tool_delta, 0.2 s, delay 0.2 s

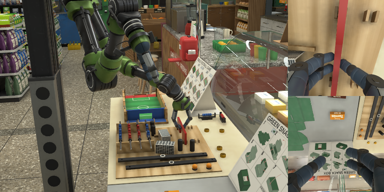R 21 280 1064, 34 94 5, -15 0 99, 36, tips 0 -27 145, 12 26 147, -12 26 147. L 164 696 1653, 0 100 -1, 100 0 7, 7, tips 0 13 146, 12 -11 147, -12 -11 147. Base. Camera 1559, -1 31 95, 100 4 0

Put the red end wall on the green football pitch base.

R500500500500500500499t500500500i500500500m500500500 L514497465500500493493t500482491i500514493m500514493 B500500500
